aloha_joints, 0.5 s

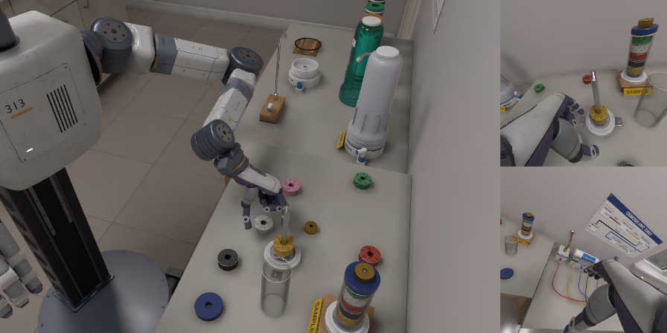R joints 120 60 -76 113 90 -98 52, 471 -255 417, 0 0 -100, 100 0 0, 96, tips 15 -12 123, 21 106 124, 4 106 125, -13 107 122, -28 104 102. L joints 56 53 -71 125 25 -87 118, 535 198 78, 28 -30 -91, -74 -68 -1, 44, tips 15 -6 124, 15 -87 125, 6 -43 73, -10 -41 63, -22 -39 58. Torso joints 673. Base. Camera 843 -304 800, -42 60 -68, 81 58 1
[0.979, 0.918, -1.244, 2.174, 0.443, -1.524, 2.063, 0.46, 0.015, -0.006, 0.124, 0.015, -0.087, 0.125, 0.006, -0.043, 0.073, -0.010, -0.041, 0.063, -0.022, -0.039, 0.058, 2.087, 1.053, -1.326, 1.977, 1.564, -1.716, 0.916, 1.00, 0.015, -0.012, 0.123, 0.021, 0.106, 0.124, 0.004, 0.106, 0.125, -0.013, 0.107, 0.122, -0.028, 0.104, 0.102, 0.673, 0.000, 0.000, 0.000]

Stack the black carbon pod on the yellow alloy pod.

[0.967, 0.736, -1.343, 2.222, 0.354, -1.608, 2.083, 0.46, 0.015, -0.007, 0.124, 0.015, -0.087, 0.126, 0.006, -0.043, 0.074, -0.010, -0.040, 0.066, -0.021, -0.039, 0.060, 2.086, 1.054, -1.327, 1.978, 1.563, -1.716, 0.916, 1.00, 0.015, -0.012, 0.123, 0.021, 0.106, 0.124, 0.004, 0.106, 0.125, -0.013, 0.107, 0.122, -0.028, 0.104, 0.102, 0.673, 0.000, 0.000, 0.000]
